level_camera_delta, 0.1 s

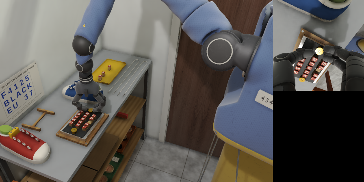R -214 803 900, 0 100 0, 100 0 5, 26, tips 0 -25 159, 15 23 160, -15 24 160. Base. Camera 1670, 1 60 80, 100 -2 0

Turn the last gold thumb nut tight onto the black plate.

R499505500500500500498t500502500i500498500m500498500 B500500500
